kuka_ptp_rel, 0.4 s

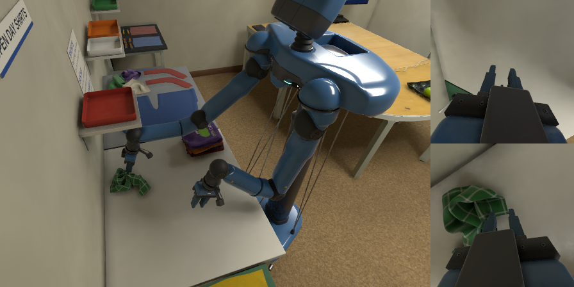R joints -4 46 49 -6 -79 20, 744 -197 36, 27 -8 -96, -28 -96 0, 29. L joints -7 3 129 0 -110 -82, 479 168 110, 38 -5 -93, -93 -2 -37, 30. Torso joints 606. Base. Camera 621 760 1023, -25 -69 -68, -95 31 3

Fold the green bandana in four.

R: PTP_REL {A1 1.21, A2 4.46, A3 -9.49, A4 1.62, A5 4.82, A6 -4.67}
